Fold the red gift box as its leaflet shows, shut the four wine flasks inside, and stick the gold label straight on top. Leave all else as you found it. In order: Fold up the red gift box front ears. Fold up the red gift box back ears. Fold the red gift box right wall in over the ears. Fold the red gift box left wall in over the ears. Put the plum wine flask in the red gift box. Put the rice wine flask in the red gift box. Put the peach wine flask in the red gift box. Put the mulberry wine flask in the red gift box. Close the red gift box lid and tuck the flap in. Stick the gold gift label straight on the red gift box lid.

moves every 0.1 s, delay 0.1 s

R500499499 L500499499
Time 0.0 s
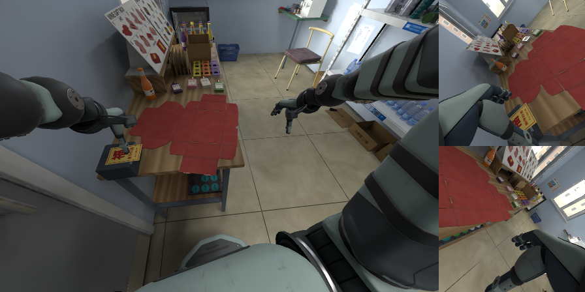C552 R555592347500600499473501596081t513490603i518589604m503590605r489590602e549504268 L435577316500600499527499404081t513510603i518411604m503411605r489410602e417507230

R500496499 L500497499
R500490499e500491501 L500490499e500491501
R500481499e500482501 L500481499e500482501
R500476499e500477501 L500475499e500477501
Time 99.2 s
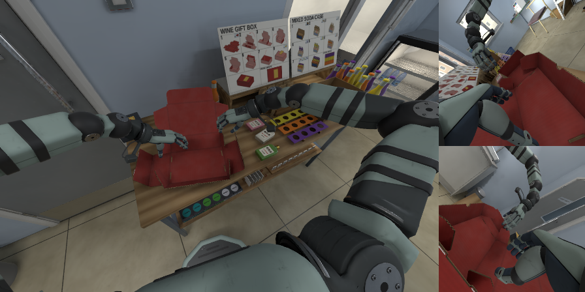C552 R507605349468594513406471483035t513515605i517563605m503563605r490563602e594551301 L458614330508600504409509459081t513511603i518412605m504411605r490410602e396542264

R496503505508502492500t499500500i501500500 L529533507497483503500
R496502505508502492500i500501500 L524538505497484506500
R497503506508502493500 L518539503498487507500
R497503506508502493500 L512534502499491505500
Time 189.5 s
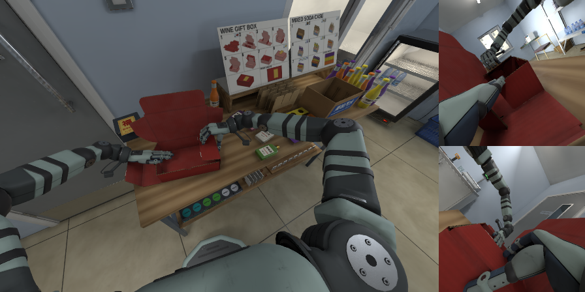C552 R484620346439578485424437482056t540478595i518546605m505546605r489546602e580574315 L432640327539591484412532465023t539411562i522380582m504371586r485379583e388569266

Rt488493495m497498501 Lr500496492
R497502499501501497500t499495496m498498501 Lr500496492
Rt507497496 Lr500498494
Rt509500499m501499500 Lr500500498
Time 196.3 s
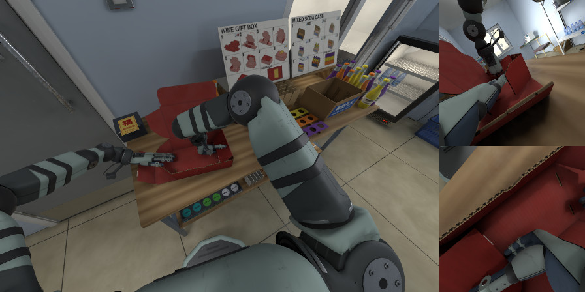C552 R495635347576557533440580501062t532474595i517551605m503546605r489546602e515541305 L433644326539590483412531465025t546413563i522380582m504371586r485378582e389570266

Rm501499502
Rm501499501
Rm500500499
Ri500499500m500502498
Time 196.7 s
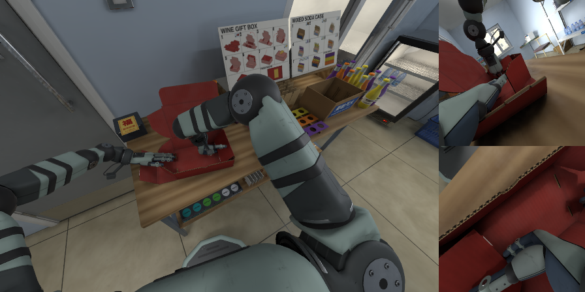C552 R496635347576557533440580501059t532474595i518546605m504545607r489546602e515541305 L433644326539590483412531465025t546413563i522380582m504371586r485378582e389570266

Rm499505499
Rm498505498
Rm499502499 L501498499
R501499499m500498500r501500500 L501494499
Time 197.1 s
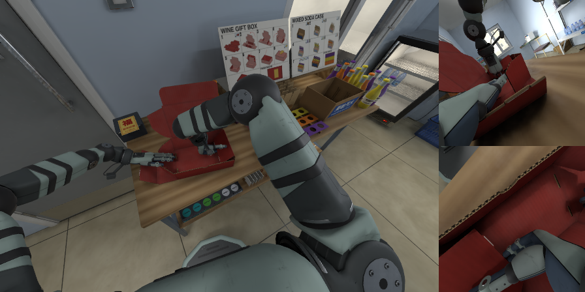C552 R496635347576557533440580501060t532474595i518546605m503548605r489546602e515541305 L433644326539590483412531465025t546413563i522380582m504371586r485378582e389570266

R501497499m501497501 L501489500
R501496499 L502484501501500502500
R502496499 L503482502503501504500
L506487503506502509500
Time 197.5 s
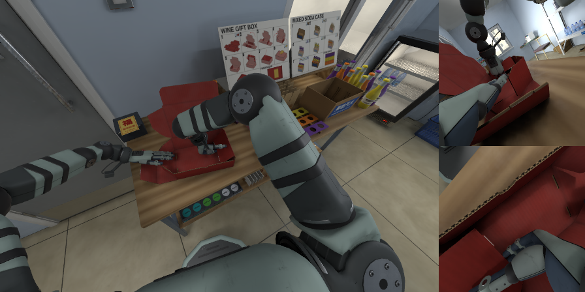C552 R496634347576557533440580501059t532474595i518546605m503546605r490546602e515541304 L433640326538591483412530465025t546413563i522380582m504371586r485378582e389567265

Rr499500500 L509495505508502513500
L510500506510503516500
Rr498501500 L510502506510503516500
L510505504509502514500
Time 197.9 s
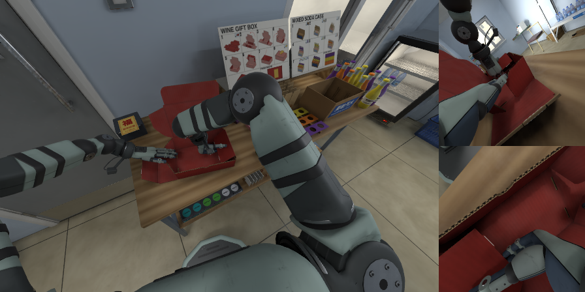C552 R496634347576557533440580501059t532474595i518546605m503546605r490546602e515540304 L435638329522597492406519470025t546413563i522380582m504371586r485378582e392558267

Rr499502500 L509510504507502510500
Rr500502501 L508516503503501506500
Rr502502501 L507520502501500502500r499500500
Rr503501501 L505518500r499500500
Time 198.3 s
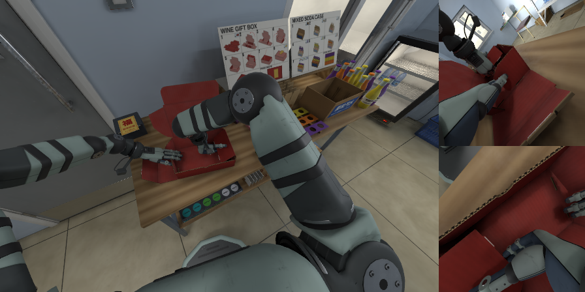C552 R496633347576557533440580501059t532474595i518546605m503546605r488547602e515540304 L437642331507600502404507474025t546413563i522380582m504371586r485378582e396554270

Rr502499500 L502514499r500499498
R501499499t503498498r500498500 L501509499
Rt506497496 L501507498i501500500
Rt508497495 L501506498i502500500r500499498
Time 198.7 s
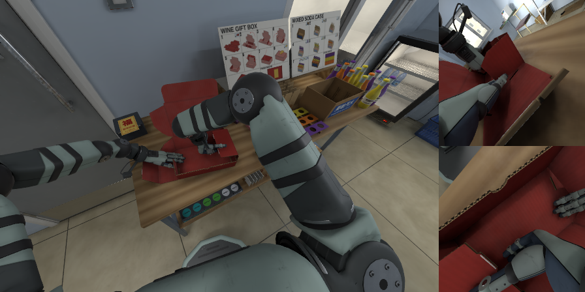C552 R496633347576557533440580501060t533474595i518546605m503546605r491547603e515540304 L438648331507600502404508474026t546413563i521379581m504370584r485378582e397557272

Rt508498496 Lr500499499
hold
Rt499501501 Lm499504504
R501499499500500501500t496502502 Li503502502r500500499
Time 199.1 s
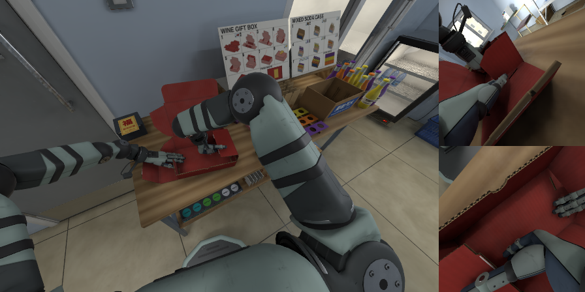C552 R496633348576557533440580501062t542471590i518546605m503546605r490546603e515540305 L438648332509600503404509474027t546413563i521378580m504369583r485377581e397558272

R500498498499500504500t497504503 Lm499505505r500500499
R499497496498499508500t500505503 Lm499504504
R499496496496497512500t504505502 Li503502502r500500499
R498495496495496516500t505503501 Lm499504504
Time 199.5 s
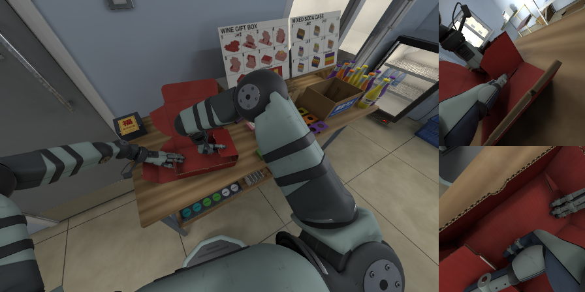C552 R495633347572561532435576500060t539474592i518546605m503546605r490546603e518539305 L438648332509600503404509474026t546413563i522379581m504369583r485378582e397558272

R497493497493496518500t503502501 Li503502502m499504505r499500499
R497493498491497518500t500501501 Li503502503r499500498
R499493499491497518500t495499500 Lm499505506r499500498
R499492499491497518500t493498499 Li503502502r499499497
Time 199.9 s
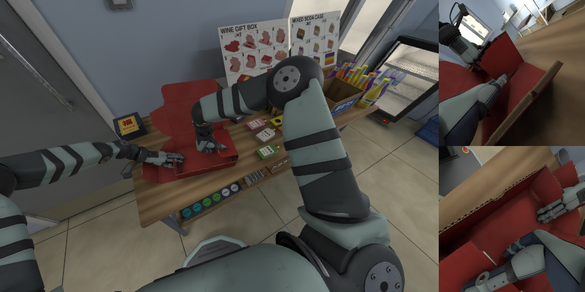C552 R493631346554579529420558490058t542475593i518546605m503546605r490546603e533535309 L438648332509600503404509474026t546413563i522379581m504369583r485378582e397559272

R500491499491497518500t495496498 Li503501501m498505506r499498496
R500491500491497517500t502496496 Li503501501m498505507r499498495
R501490500491498517500t505496496 Li503502502r499497494
R501490501491498518500t501498497 Lm498507508r499497493
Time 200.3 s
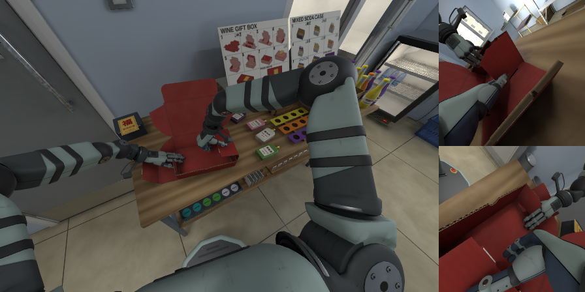C552 R491628345531593519408535480062t537471591i518546605m503546605r490546603e549537312 L438648332509600503404509474026t546413563i522379581m504369583r485378582e396559272

R502489501491498518500t497500501 Lm498508509r500496493
R502490502491499518500t494504504e531521505 Lm499508509r501500500
R502490502491499517500t497506506e527523505 Lm499507508r501502503
R502491503491499516500t499507506 Li501501501m500508508
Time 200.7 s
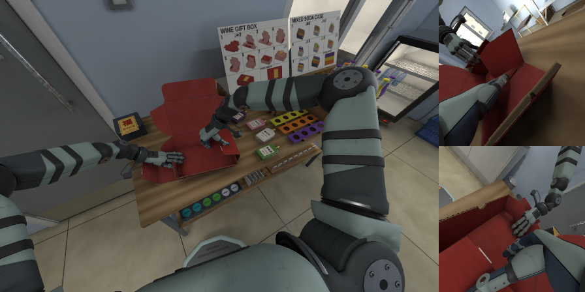C552 R490624345506600507403508475065t538469588i518546605m503546605r490546603e563543314 L438648332509600503404510474025t546413563i524380582m503370584r485374576e396559272

R502493504493499514500t500506505 Li500501501m500509508r500503504
R502495503494500512500t500504503 Lm500508508
R501498502496500507500t500502502 Li499501501m500507507
Rt501502502 Lm501507508
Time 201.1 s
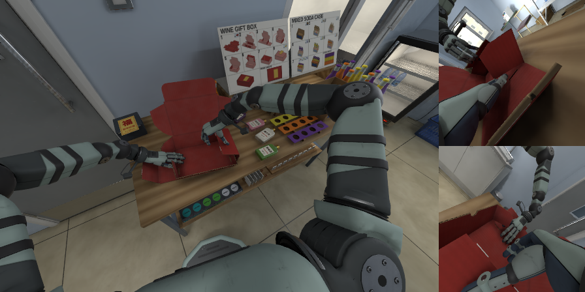C552 R490620346486599497404486475060t540473591i518546605m503546605r490546603e571550314 L438648332509600503404510474025t546413563i524380582m503370584r485378581e396559272

Rt501503502 Lm501508508
R500502499500500501500t497504503
Rt493503503 Li499501501m501508509
Rt495501501 Lm501508509
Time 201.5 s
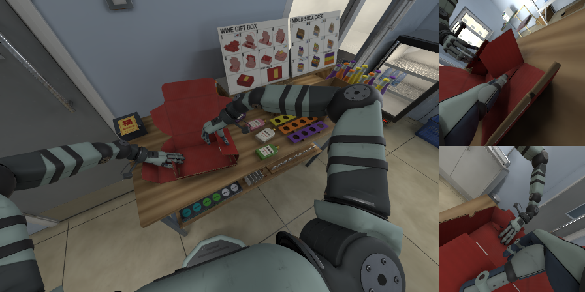C552 R490619347484599496405483475058t543475592i518546605m503546605r490546603e572551314 L438648332509600503404510474025t546413563i524380582m503370584r485378582e396559272

Rt486498502 Li498501501m501509509
Rt471501505 Lm502509509
Rt464502504 Li499500501
Rt463505502 Li499500501m502509509
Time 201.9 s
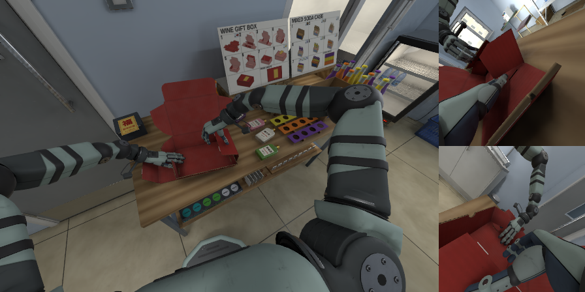C552 R490619346483599496405483475059t533474594i518546605m503546605r490546603e572551314 L438648332509600503404510474025t546413563i523380582m503370585r485378582e396559272

Rt469506498
Rt483504498 Li499502502m502510510
Rt502500500 Li499503503
Rt517497501
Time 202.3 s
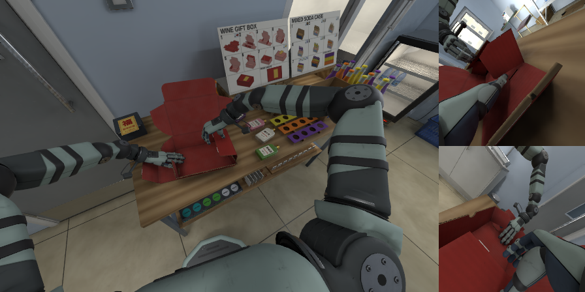C552 R490620347483599496405483475054t496479595i518546605m503546605r490546603e572551314 L438648332509600503404510474025t546413563i522380582m503370584r485378582e396559272

Rt516497501 Li500501500
Rt516497500 Li500500499m502510510
Rt518498500
Rt513499500 Li500501501m502510511
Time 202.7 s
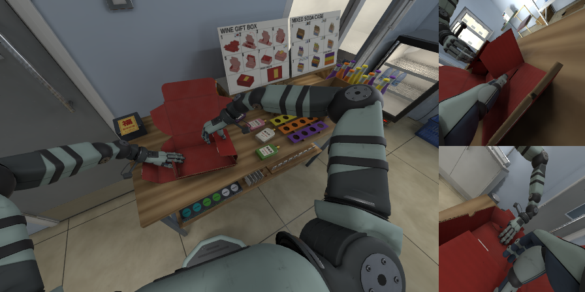C552 R490619347483598496405483475057t508476596i518546605m503546605r490546603e572551314 L438648332509599503404510474025t546413563i522380582m503371585r485378582e396559272

Rt507500500 Li500499500
L499503498i500501501m502511511
Rt501500500 L497499498499500501500i501500500m502510510
Rt499500500 L495493498499501499500
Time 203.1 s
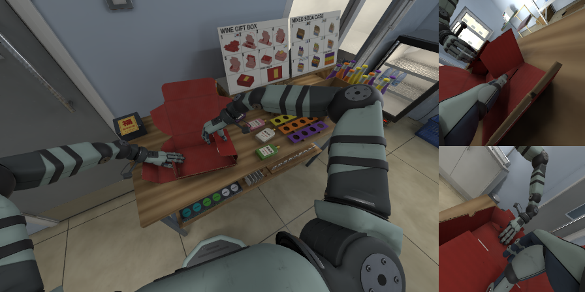C552 R490619347483599496405483475058t517475596i518546605m503546605r490546603e572551314 L438648332509599503404510474025t546413563i522379581m504370585r485378582e396559272

L499490499500501495500i500499499m501509509
L507489500502501492500
Rt500501500 L517491500502500493500m499499499
L524494500m498493492
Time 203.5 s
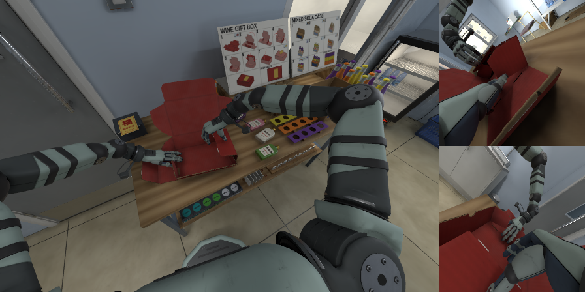C552 R490619346483599496405483475059t516475595i518546605m503546605r490546603e572551314 L439645332517598504405518475020t546413563i522380581m505380595r485378582e394559270

L525495499m499492491
L520493498500500501500m499494493e504497503
Rt500499500 L501483499499500503500
L482471501499500506500
